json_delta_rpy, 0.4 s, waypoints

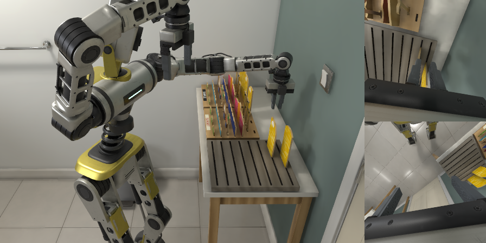R 279 1 558, 0 0 -100, 0 100 0, 110. L 483 512 226, 0 0 -100, 88 48 0, 19. Base. Camera 711 -759 927, -41 74 -54, 88 48 -1

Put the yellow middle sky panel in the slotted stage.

{"right": {"position": {"x": 0.0, "y": -0.1, "z": 0.0}}, "left": {"position": {"x": 88.5, "y": -106.0, "z": -9.4}, "rotation": {"roll": -0.1, "pitch": -0.1, "yaw": 0.0}}}
